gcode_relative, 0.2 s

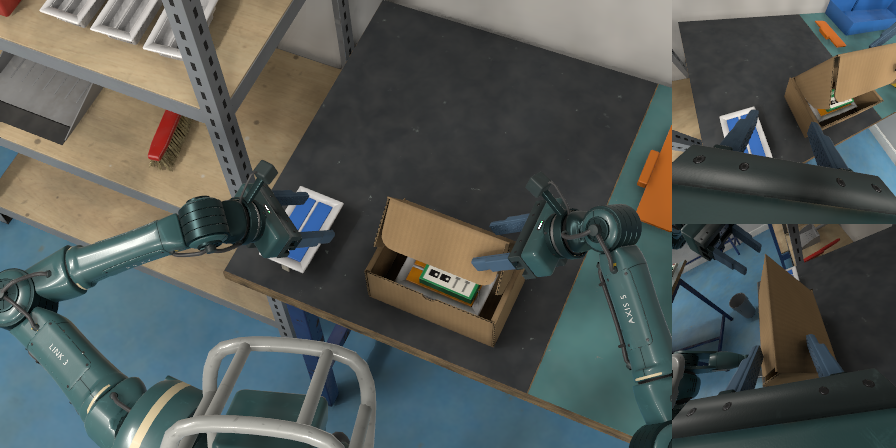R 529 -50 181, -10 77 -63, 99 1 -14, 61. L 472 218 172, 63 -41 -66, -55 -84 -1, 70. Base. Camera -195 -314 1599, 41 30 -86, 44 -89 -10

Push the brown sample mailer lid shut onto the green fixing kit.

T1 G91 G1 X-3.8 Y0.6 Z-2.4 A0.1 B-2.3 C0.1 S56.3
